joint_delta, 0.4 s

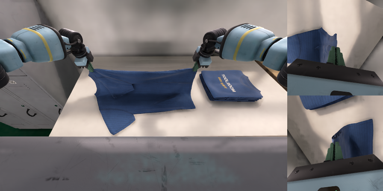R joints 102 32 -111 57 -82 65 115, 638 -314 999, 22 0 -98, -98 0 -22, 3. L joints 102 33 -109 57 -82 66 -65, 634 318 997, 20 -1 -98, 98 2 20, 4. Torso joints 514. Base. Head 0 52. Camera 91 0 1432, 62 0 -79, 0 -100 0

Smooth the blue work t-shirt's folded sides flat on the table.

R516539489585479492547498 L517539483585485489547499 B519500500
